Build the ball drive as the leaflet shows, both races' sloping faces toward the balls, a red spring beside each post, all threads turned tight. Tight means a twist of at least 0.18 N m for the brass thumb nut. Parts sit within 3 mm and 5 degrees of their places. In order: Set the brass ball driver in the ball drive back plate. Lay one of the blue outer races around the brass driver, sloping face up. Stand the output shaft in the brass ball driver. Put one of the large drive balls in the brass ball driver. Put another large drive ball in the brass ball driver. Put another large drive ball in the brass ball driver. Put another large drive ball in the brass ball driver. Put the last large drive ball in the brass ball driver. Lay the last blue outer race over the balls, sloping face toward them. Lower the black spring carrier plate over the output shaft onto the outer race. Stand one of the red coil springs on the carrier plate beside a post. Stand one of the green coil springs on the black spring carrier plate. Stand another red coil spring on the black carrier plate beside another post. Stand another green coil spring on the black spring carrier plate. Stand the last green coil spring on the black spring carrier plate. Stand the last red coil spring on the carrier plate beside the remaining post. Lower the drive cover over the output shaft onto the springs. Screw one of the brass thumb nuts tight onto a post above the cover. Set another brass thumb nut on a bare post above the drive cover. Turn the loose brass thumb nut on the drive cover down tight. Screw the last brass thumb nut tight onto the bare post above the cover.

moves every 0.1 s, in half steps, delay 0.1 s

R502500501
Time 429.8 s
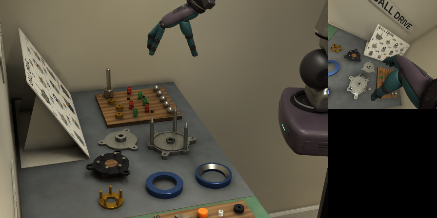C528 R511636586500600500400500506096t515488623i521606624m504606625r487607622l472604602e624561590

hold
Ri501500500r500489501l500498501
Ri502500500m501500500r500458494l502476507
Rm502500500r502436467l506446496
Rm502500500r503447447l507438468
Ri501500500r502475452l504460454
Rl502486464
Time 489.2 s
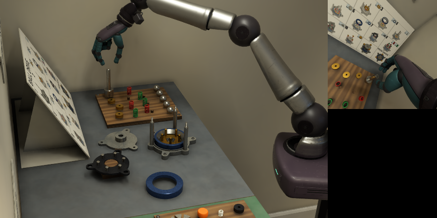C528 R459676658500600500402500479031t515524624i523570626m506571626r490540566l479539560e568639640

hold
hold
hold
R502516496
R502532492
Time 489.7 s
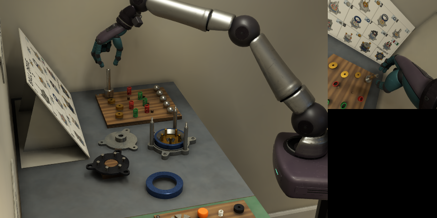C528 R458677659500600500402500480031t515524624i523570626m506571626r490540566l479539560e568639640

R502542492
R501542494
R502536496
R501528498
R503516499
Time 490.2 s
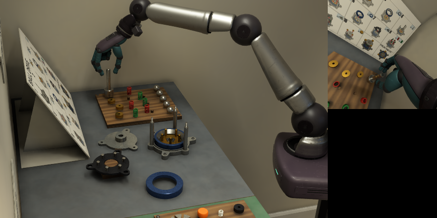C528 R458685658500600500402500480031t515524624i523570626m506571626r490540566l479539560e569638640

R503508499
hold
hold
hold
Rt500504501i500494500m500494500
hold
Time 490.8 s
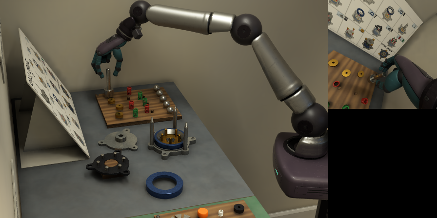C528 R458687658500600500402500480030t515524624i523569626m506570626r490540566l479539560e569638640

Rt500504500i500493499m500494499
Rt500506500i500493500m500494500
Ri500494500m500494500
Rt500504500i500495500
Rt500505500i500493500m500494500
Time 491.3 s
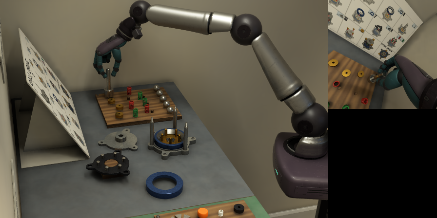C528 R458687658500600500402500480013t516532625i523559626m506560626r490540566l479539560e569638640

Rt499505500i500494500m500494500
Rt499505500i500494500m500494500
Rt500503499i500497499m500498499
Rt501508497i499497498m500497497r500500498l500500498
Rt501511496i499496498m500496497r500500497
